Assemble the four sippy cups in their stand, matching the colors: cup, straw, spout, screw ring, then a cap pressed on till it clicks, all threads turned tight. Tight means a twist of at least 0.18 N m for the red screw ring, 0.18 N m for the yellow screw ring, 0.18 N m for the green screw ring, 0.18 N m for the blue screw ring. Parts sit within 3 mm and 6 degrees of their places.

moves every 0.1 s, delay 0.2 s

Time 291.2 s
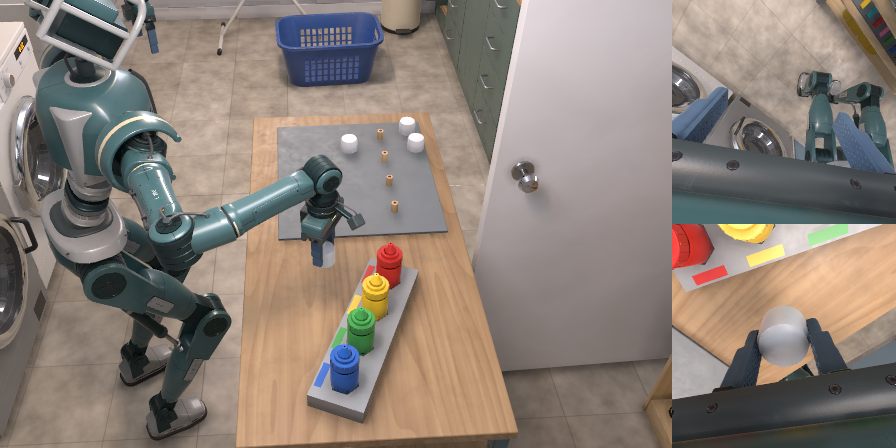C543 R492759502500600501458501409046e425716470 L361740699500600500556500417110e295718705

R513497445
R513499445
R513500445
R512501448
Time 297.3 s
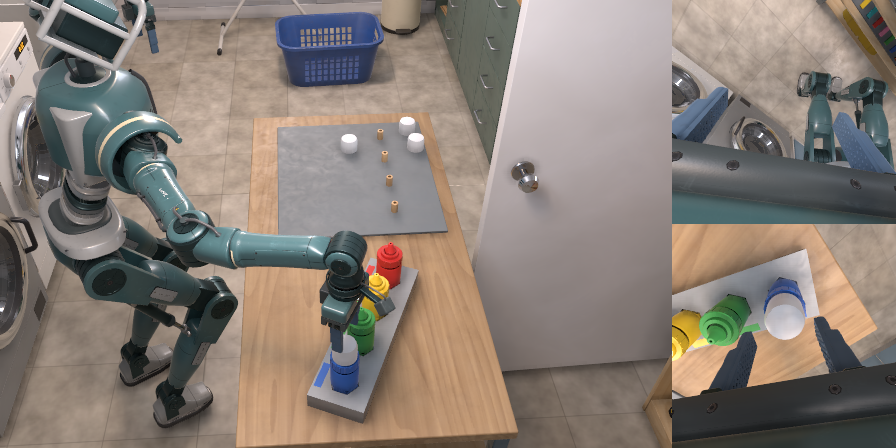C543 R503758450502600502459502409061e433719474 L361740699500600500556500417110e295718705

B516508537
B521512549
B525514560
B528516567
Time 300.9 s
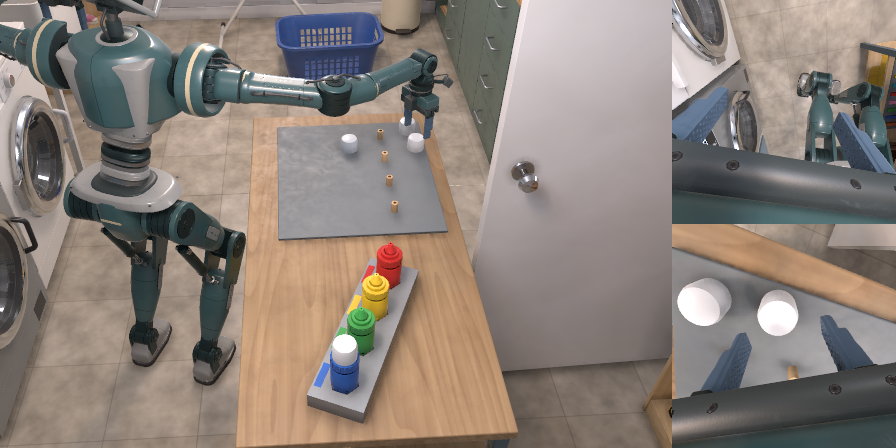C543 R557787659499600500559500419073e497729613 L297740723500600500595500469110e240718687

R500500500
hold
hold
hold
R500500499
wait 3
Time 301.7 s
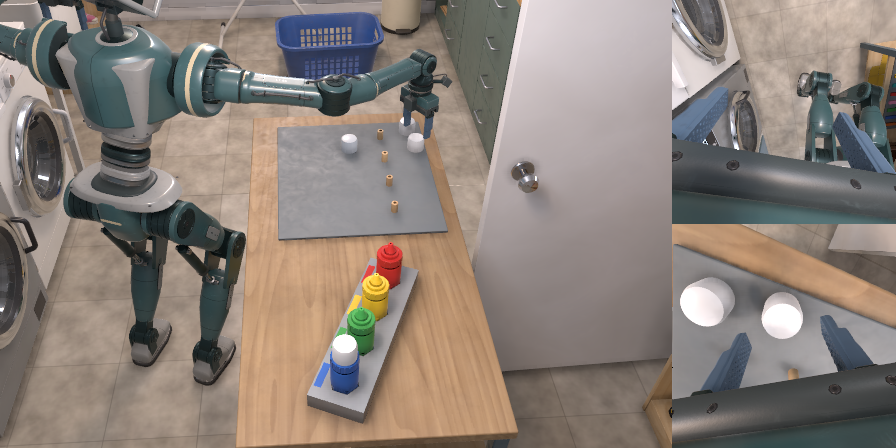C543 R557787660500600500561500420073e497730614 L296740723500600500595500469110e240718687

R501507500
R501516501
R500523502500499500500
R500525502500499500483
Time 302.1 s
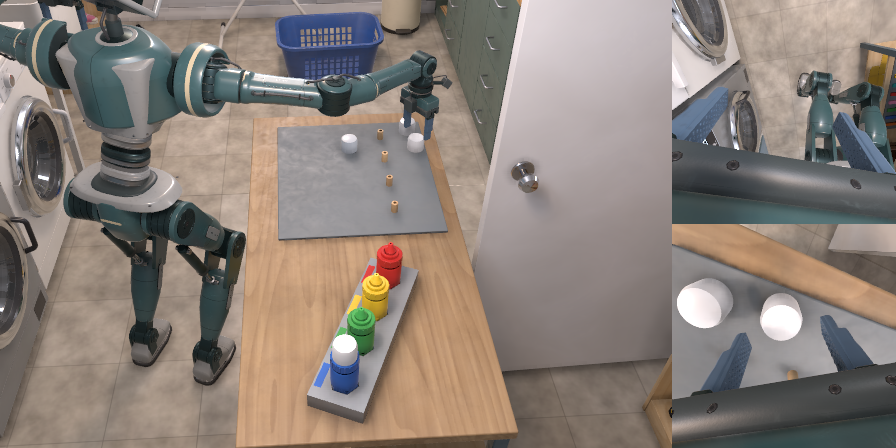C543 R557789660500600500560500420073e497730614 L296740723500600500595500469110e240718687

R500521501
R500514500500500499473
R500506500
hold
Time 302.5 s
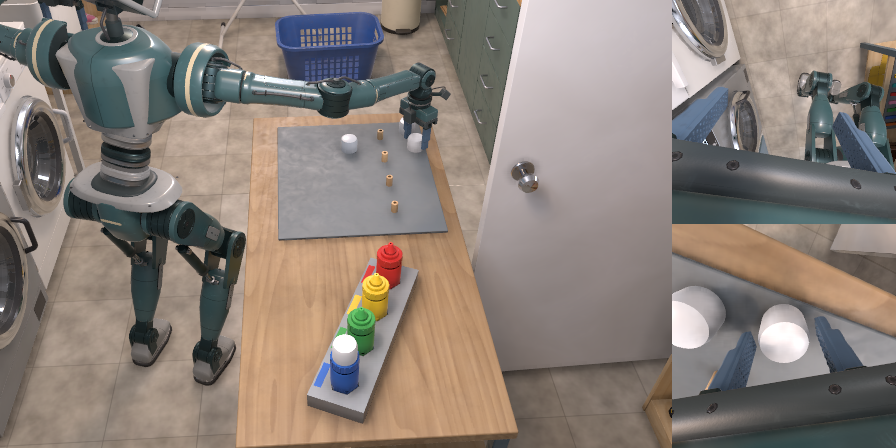C543 R557799660500600500561500421058e497733616 L297740723500600500595500469110e240718687

R501499500501500500495
hold
hold
R500500500
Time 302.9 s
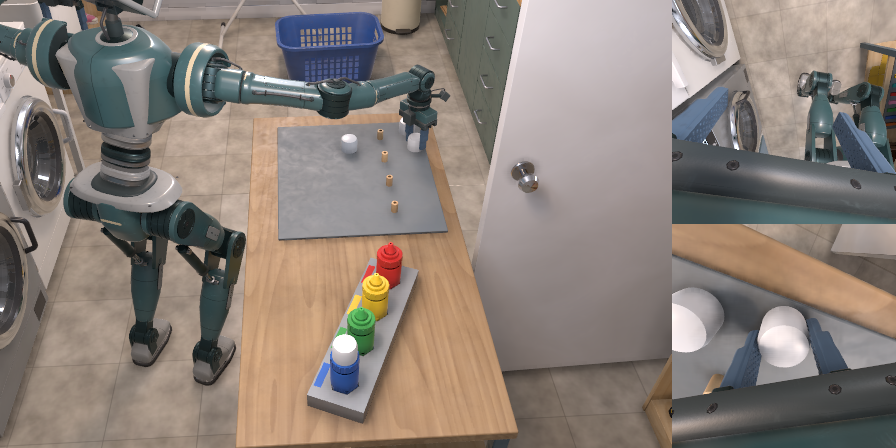C543 R557799660501600501561500421047e497734616 L297740723500600500595500469110e240718687

R500499500
R500491500
R500481500
R500472500
R499469500
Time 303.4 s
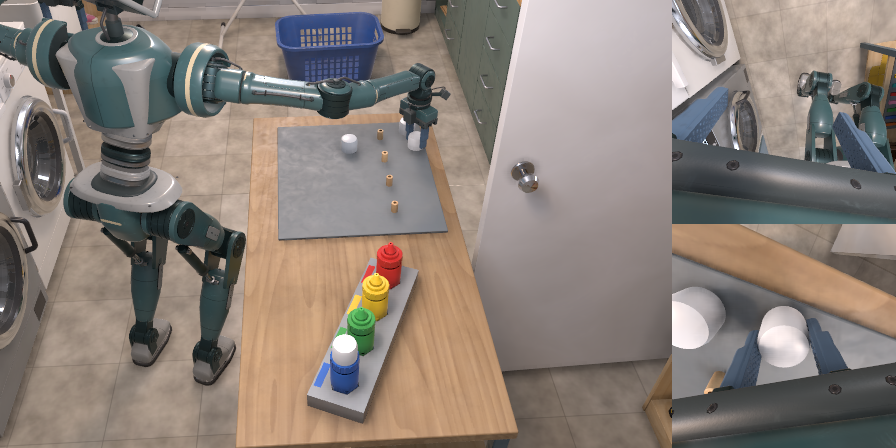C543 R557797660501600501561500421047e497733615 L297740723500600500595500469110e240718687

R500474500
R500483500
R500492500
hold
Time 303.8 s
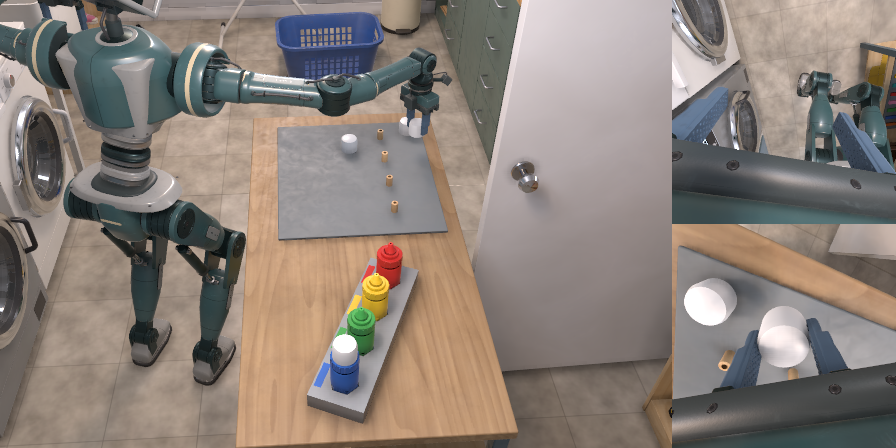C543 R557786660501600501561500421047e497730614 L296740723500600500595500469110e240718687

hold
hold
B500500496
B500500485
B500500470
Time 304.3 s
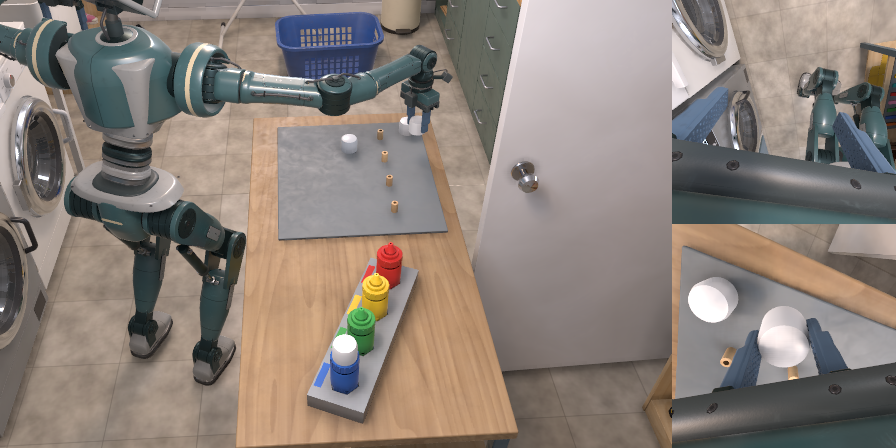C543 R557784660501600501561500421047e497729614 L297740723500600500595500469110e240718687

B500500455
B501501442
B501501433
B501501429
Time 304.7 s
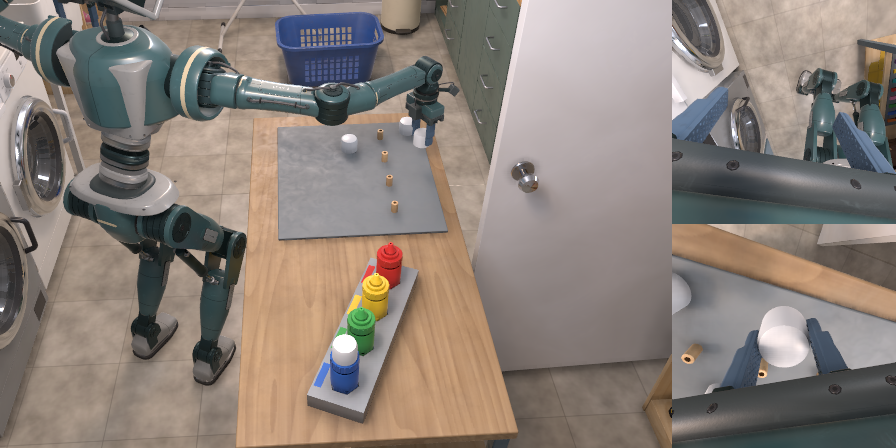C543 R559784640501600501553500415047e496729603 L306740729500600500592500460110e245718696

B500501428
B500501431
B501501438
B501500449
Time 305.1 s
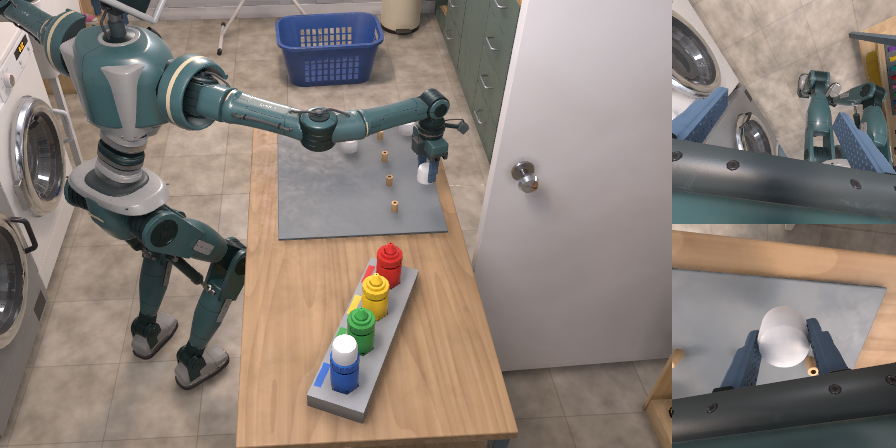C543 R558784599501600501534500406047e488729577 L329740738500600500581500442110e262718719

B501500462
B500500478
hold
hold
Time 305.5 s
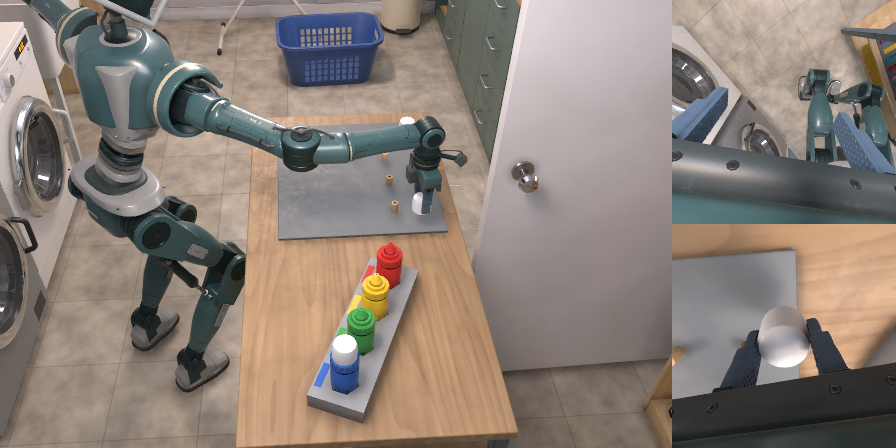C543 R552784573501600501521500402047e479729558 L345740742500600500572500431110e278718734

hold
hold
hold
R497494494
R494488488
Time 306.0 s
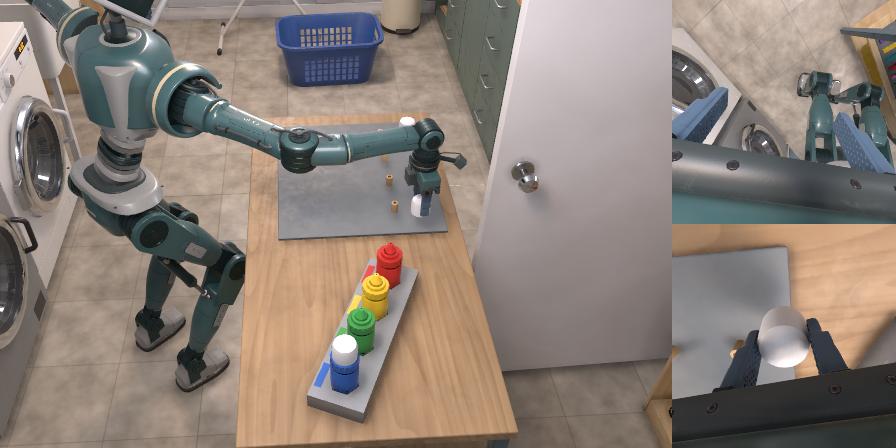C543 R552784572501600500521500402047e478729557 L345740742500600500572500431110e279718735

R491481480
R489476474
R486470468
R485467465500500501500
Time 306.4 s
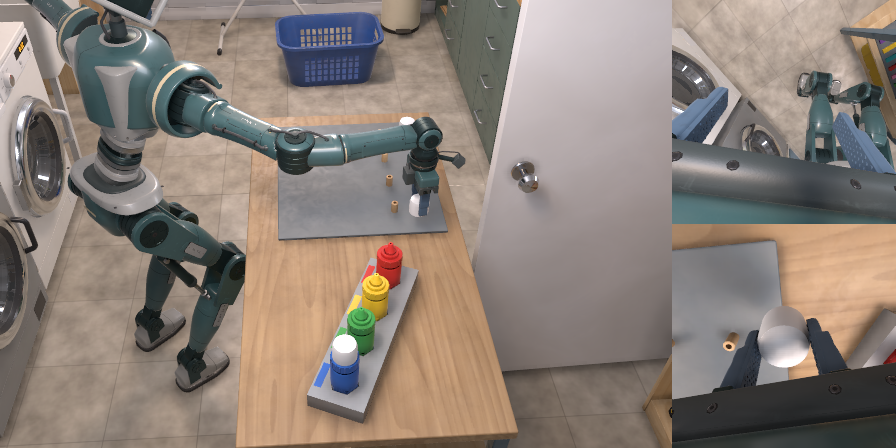C543 R550780567501600500521500402047e475727552 L345740742500600500572500431110e279718735

R484466464
R484467463
R483470461
R481476459
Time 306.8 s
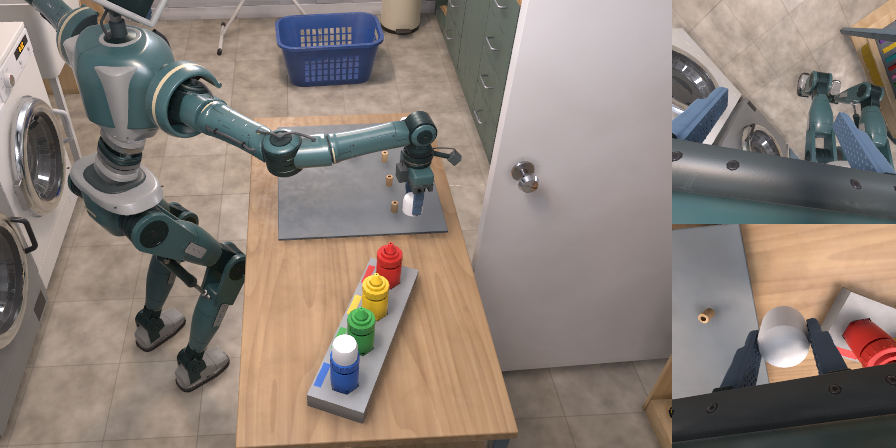C543 R543767553500600501521500402047e469722544 L345740742500600500572500431110e279718735

R480485457
R480494456
R483501460
R486504468e487498490
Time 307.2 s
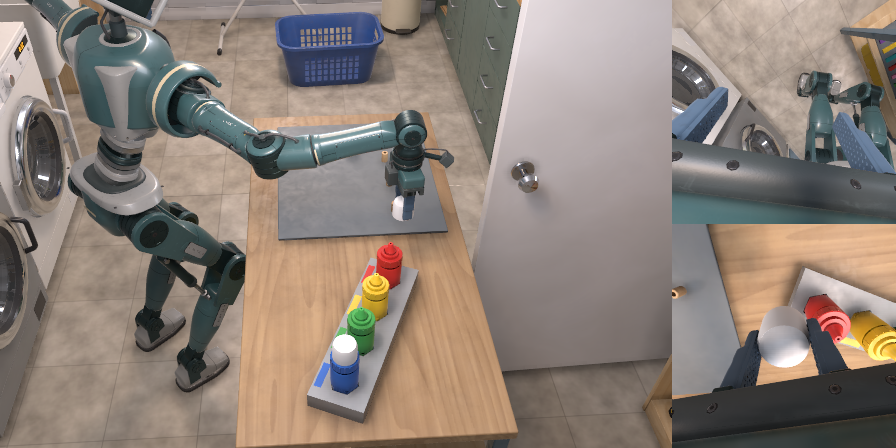C543 R535757536501600501521500402047e462718537 L345740742500600500572500431110e279718735

R490505478499500501500
R494504486
R497502493
R499501498
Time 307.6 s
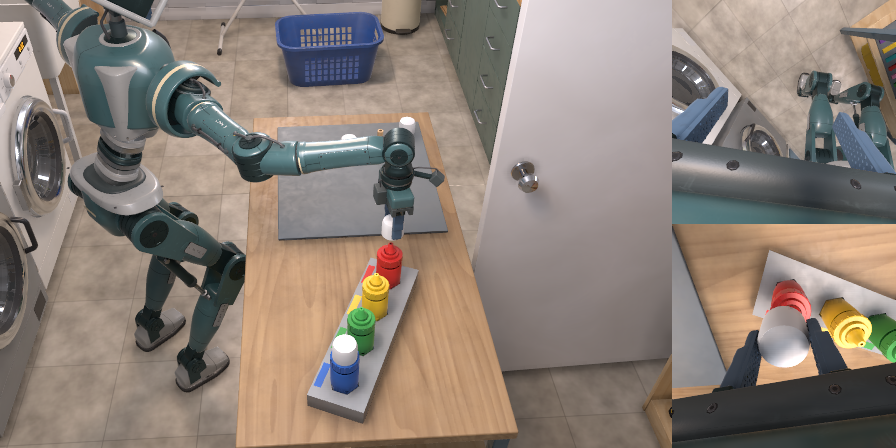C543 R529758522500600500521500402047e456716533 L345740742500600500572500431110e279718735

hold
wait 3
R501500501
R501500502
hold
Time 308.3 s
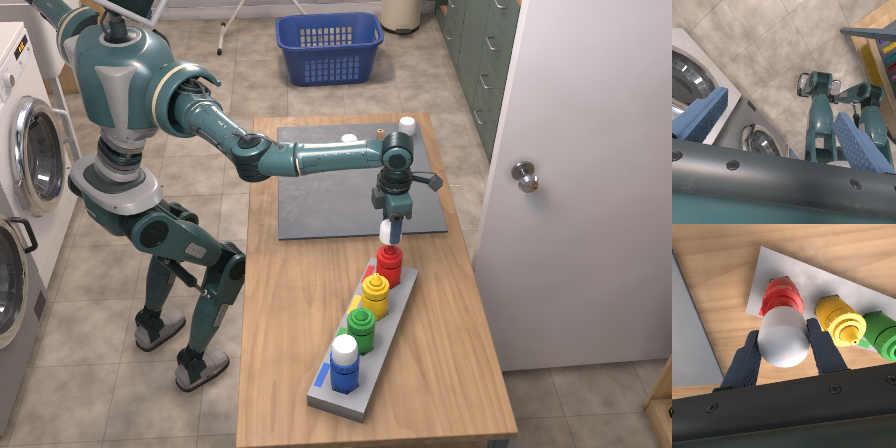C543 R529758520500600500521500402047e455716532 L345740742500600500572500431110e279718735

hold
hold
R500504499502500500500
R500509499503500499500
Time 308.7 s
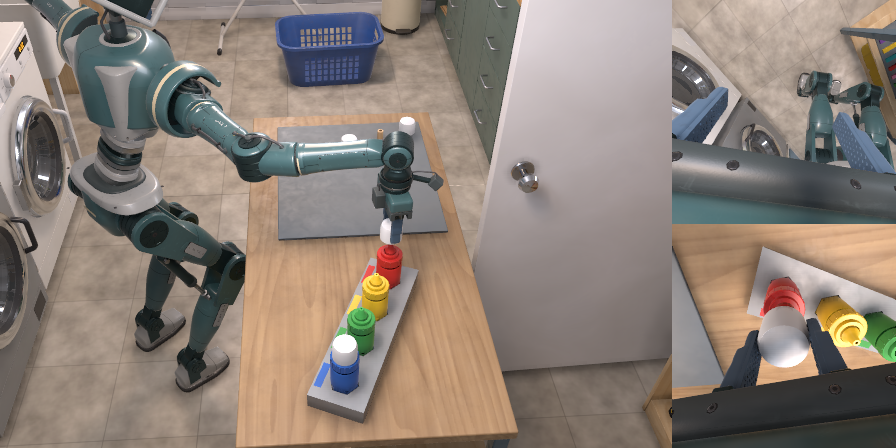C543 R529758521500600500521500402047e456716533 L345740742500600500572500431110e279718735

R500513499
R499515500
R500517500
R500518500500500500490
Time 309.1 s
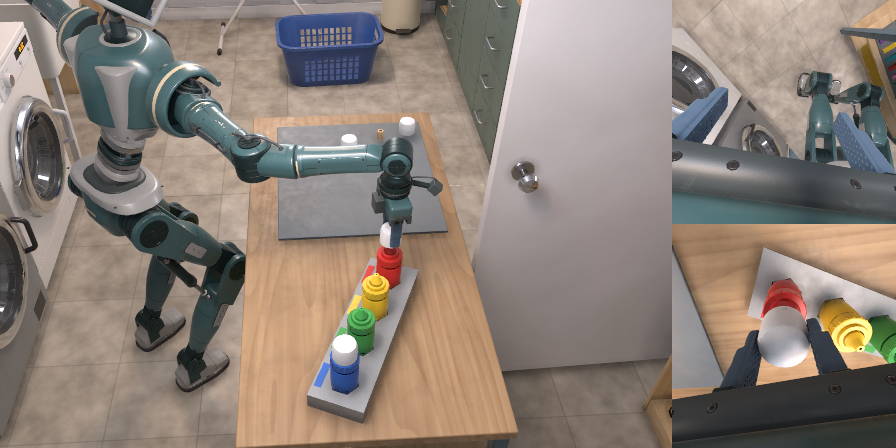C543 R529762520501600502521502402047e455716532 L345740742500600500572500431110e279718735

R500514500
R500509500
R500504500
R500504500
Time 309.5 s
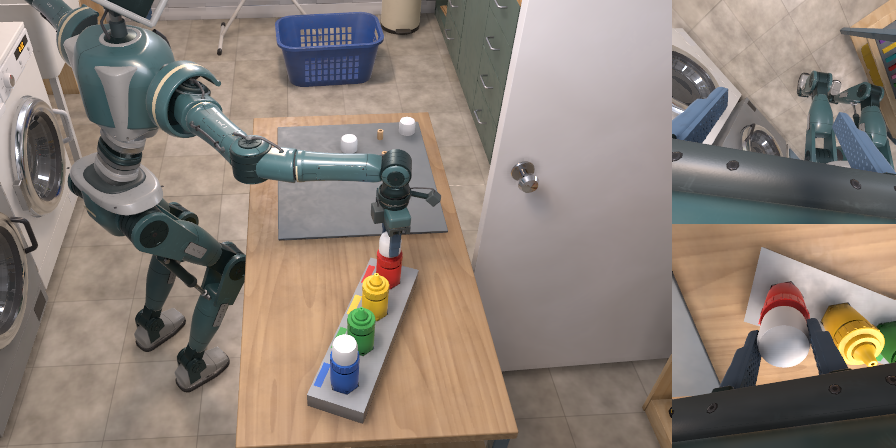C543 R529769520501600502521502402047e454717532 L345740742500600500572500431110e279718735

hold
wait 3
R500501500
R500498500
R500497500
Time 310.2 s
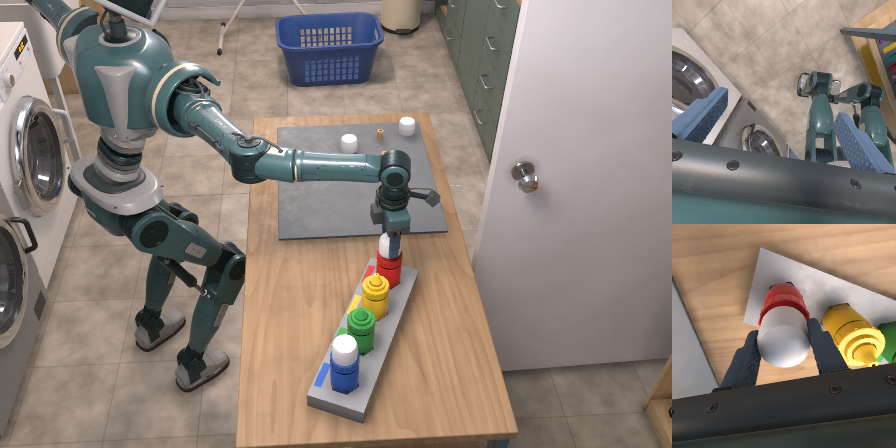C543 R529769520501600502520501402047e454717531 L345740742500600500572500431110e279718735

hold
R501500499
R501502499
R500504500
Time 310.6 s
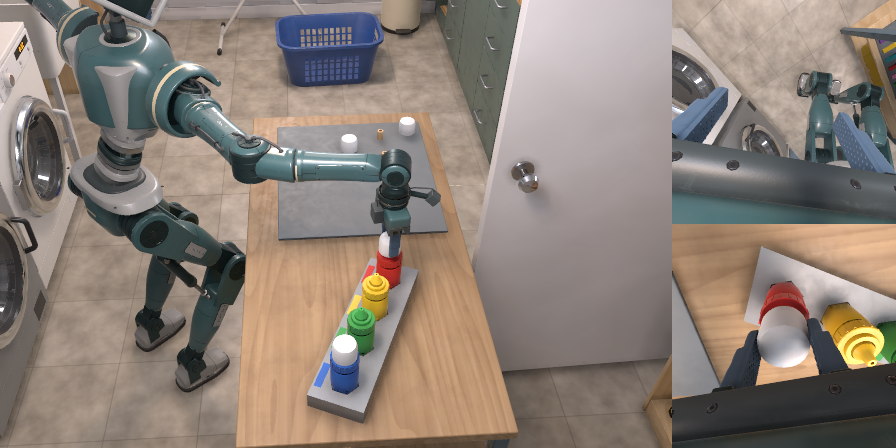C543 R529768520501600502521502402047e454717531 L345740742500600500572500431110e279718735

R500504500
hold
R500501500
hold
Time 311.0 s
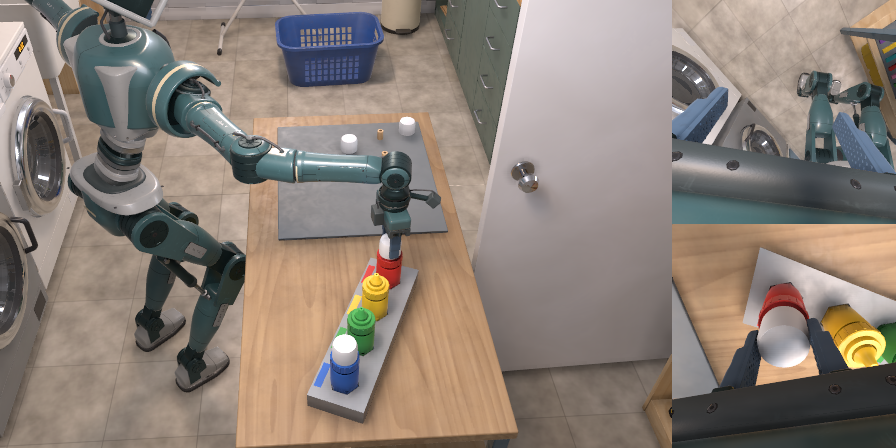C543 R529769520501600502521502402047e454717532 L345740742500600500572500431110e279718735

hold
R500502500
R500505500
R500508500
R500510500
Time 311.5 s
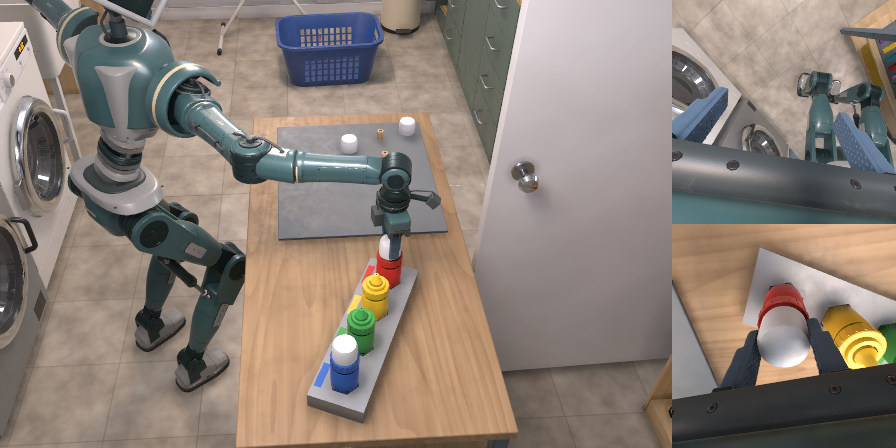C543 R529770520501600502520502402047e454717532 L345740742500600500572500431110e279718735

R500514500
R500516500
R501517500
hold
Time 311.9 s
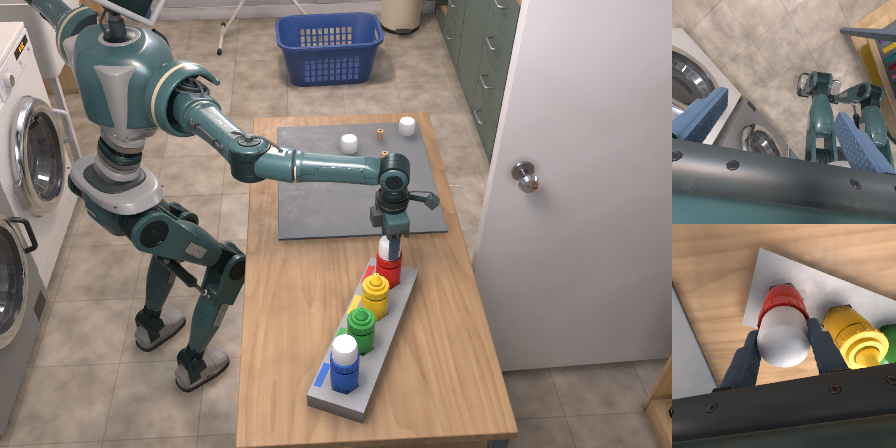C543 R529770520502600502520502402047e454717531 L344740742500600500572500431110e279718735

R501517500
hold
R501515500
R501507500
R501499500
R500497500
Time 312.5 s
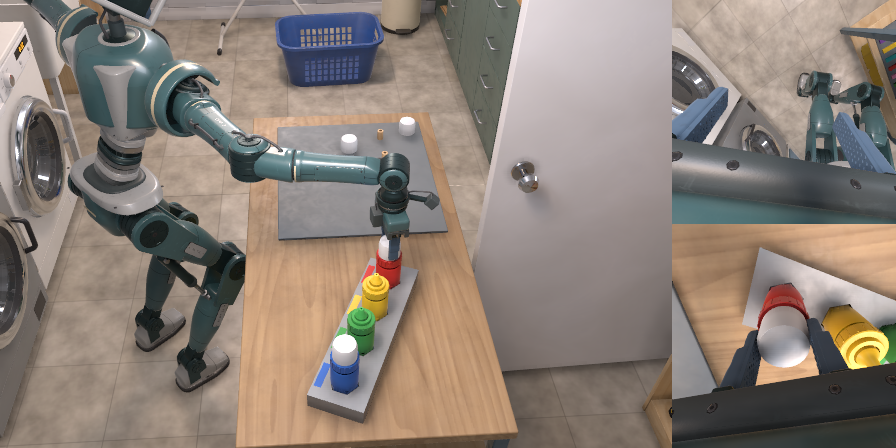C543 R529770520502600502520502402047e454717532 L344741743500600499572499431110e279718735

R500496500
hold
hold
hold
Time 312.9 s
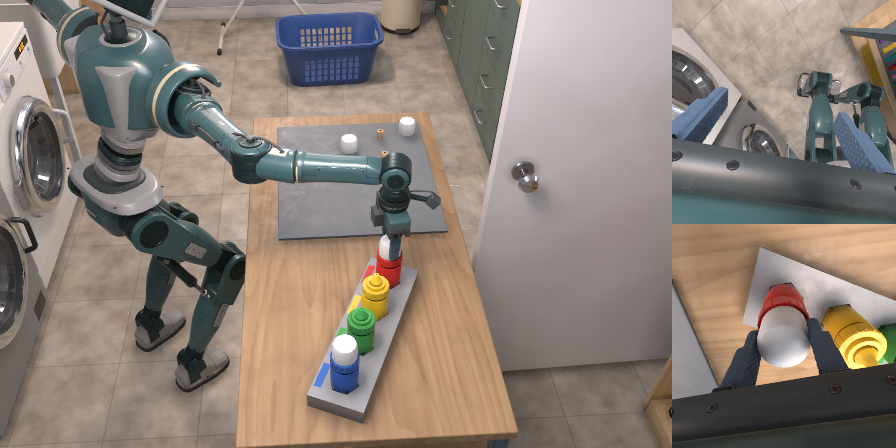C543 R529770520501600502520502402047e454717532 L345740742500600500572500431110e279718735

R500502500
R500504500500500500514
hold
R500501500
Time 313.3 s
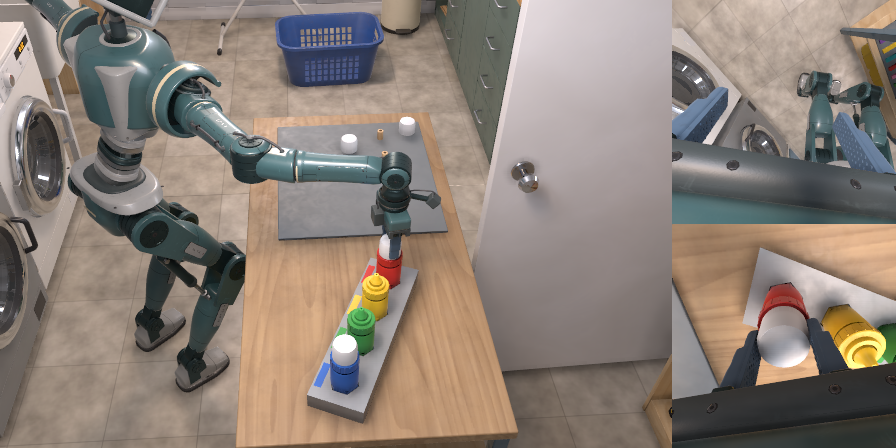C543 R529770520501600502521502402047e454717532 L345740742500600500572500431110e279718735

hold
R500499500
R500492500
R500484500e501503500
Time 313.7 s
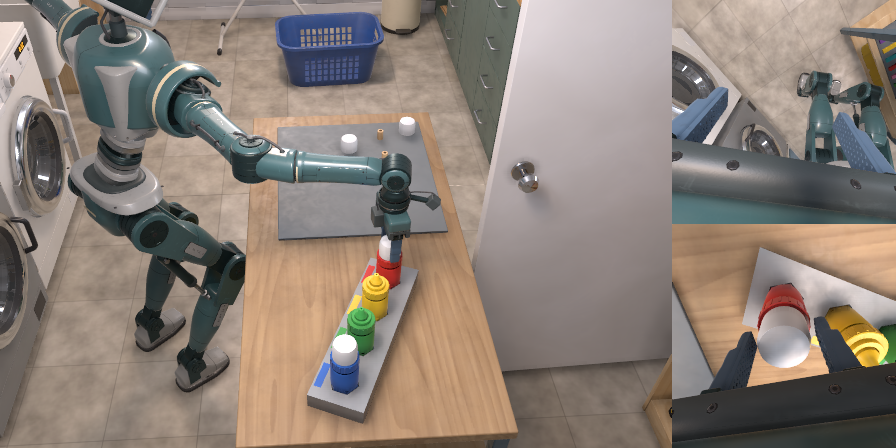C543 R529770520501600502521502402061e454717532 L345740742500600500572500431110e279718735

R500478500e501503501
R500475500e502499502
R499479500
R500486500
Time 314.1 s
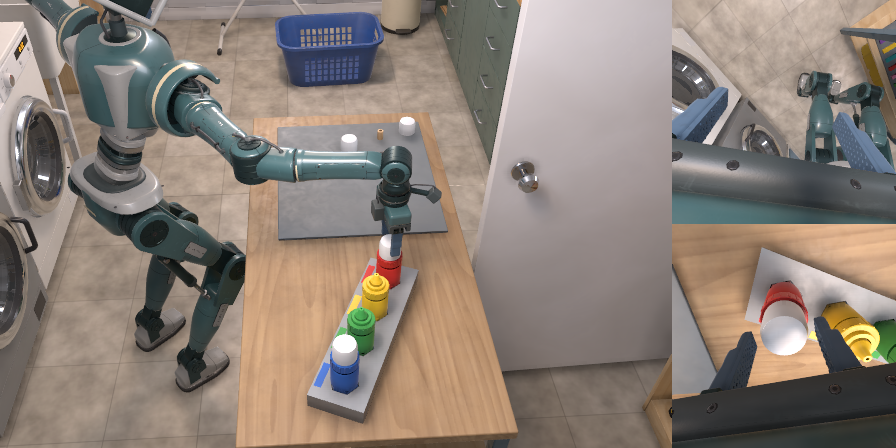C543 R529764520501600502521502402061e455717532 L345740742500600500572500431110e279718735

R501494500
hold
hold
hold
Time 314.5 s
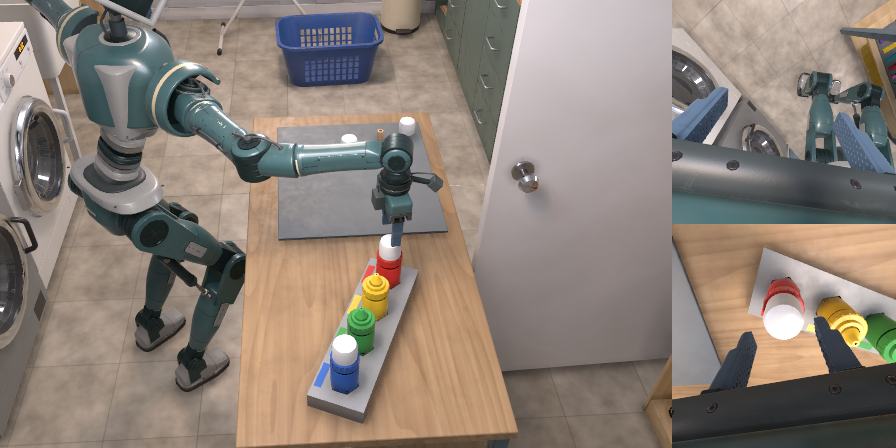C543 R529758520501600502521502402061e456716533 L345740742500600500572500431110e279718735

B500500504
B502501515
B504503530
B505504546
B506505558
